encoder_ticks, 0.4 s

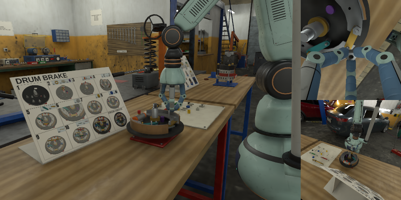R joints -18 0 131 -4 42 -151, 306 99 131, 0 -1 -100, -99 12 0, 11, tips 0 -12 146, 12 7 146, -12 7 146. Torso joints 289. Base. Camera -9 787 355, 49 -83 -25, -86 -51 -1
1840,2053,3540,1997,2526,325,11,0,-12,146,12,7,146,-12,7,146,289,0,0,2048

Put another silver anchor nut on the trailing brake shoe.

1813,2104,3548,1996,2468,319,0,0,6,135,-11,-7,129,11,-6,129,289,0,0,2048
